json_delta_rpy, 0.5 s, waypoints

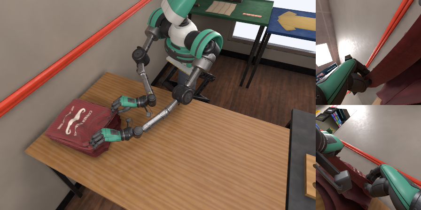R 636 86 898, 70 -37 -61, 53 -31 79, 0, tips 18 45 122, 23 60 126, 5 55 125, -12 51 122, -27 53 110. L 814 195 897, 82 -26 -51, -43 29 -85, 0, tips 12 -44 123, 21 -58 126, 3 -57 126, -12 -51 121, -28 -53 109. Base. Camera 871 821 1746, -40 -54 -74, -79 62 -3

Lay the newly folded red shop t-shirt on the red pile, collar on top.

{"right": {"position": {"x": -0.3, "y": 0.1, "z": 0.2}, "grip": 0.28, "thumb": {"thumb_x": -4.0, "thumb_y": -19.5, "thumb_z": 2.7}, "index": {"index_x": -1.9, "index_y": 7.6, "index_z": -1.6}, "middle": {"middle_x": -0.8, "middle_y": 11.6, "middle_z": 0.0}, "ring": {"ring_x": 0.0, "ring_y": 16.0, "ring_z": 0.0}, "little": {"little_x": 0.4, "little_y": 16.0, "little_z": 0.1}}, "left": {"position": {"x": -0.6, "y": -0.2, "z": 0.5}, "grip": 0.26, "thumb": {"thumb_x": 2.8, "thumb_y": 17.2, "thumb_z": 1.1}, "index": {"index_x": 0.2, "index_y": -8.4, "index_z": -0.7}, "middle": {"middle_x": 0.8, "middle_y": -9.9, "middle_z": -0.7}, "ring": {"ring_x": 0.0, "ring_y": -14.7, "ring_z": 0.3}, "little": {"little_x": 0.9, "little_y": -16.3, "little_z": 0.1}}}
